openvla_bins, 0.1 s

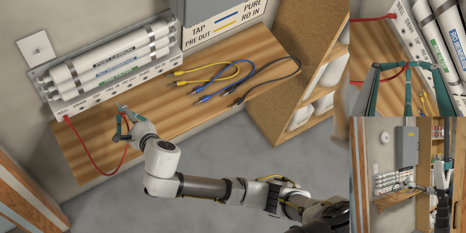R -160 -11 1346, -45 -40 80, 61 -79 -5, 10, tips 0 -13 199, 7 4 198, -11 8 200. Base. Camera 2092, 0 -43 -90

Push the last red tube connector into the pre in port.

128 128 128 129 128 126 0 128 128 128 128 128 128 128 128 128 128 128 128
